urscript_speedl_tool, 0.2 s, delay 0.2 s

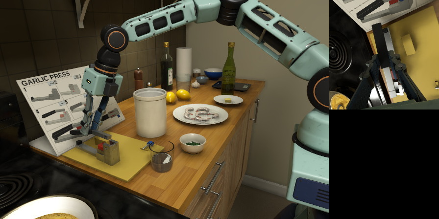R -234 298 634, -35 94 -2, 56 23 79, 23. Base. Camera 401, -1 36 93, 100 2 0

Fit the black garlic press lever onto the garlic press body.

speedl(in_tool([0.000, 0.000, 0.000, 0.00, 0.00, 0.00]), a=5)
rq_move(228)
set_base([0.000, 0.000, 0.00])
